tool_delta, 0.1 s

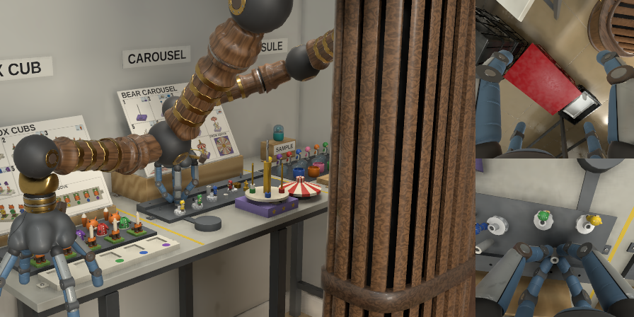R -192 647 1985, 0 100 0, -99 0 -15, 17, tips 0 -18 179, 18 0 179, 0 18 179, -18 0 179. L -373 588 1177, 0 100 0, 76 0 65, 195, tips 0 110 179, 110 0 179, 0 -110 179, -110 0 179. Base. Camera 1487, 0 25 97, 100 0 0

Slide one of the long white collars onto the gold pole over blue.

R500500500500500500491t500505500i495500500m500494500r505500500 L500500500500500500500 B500500500
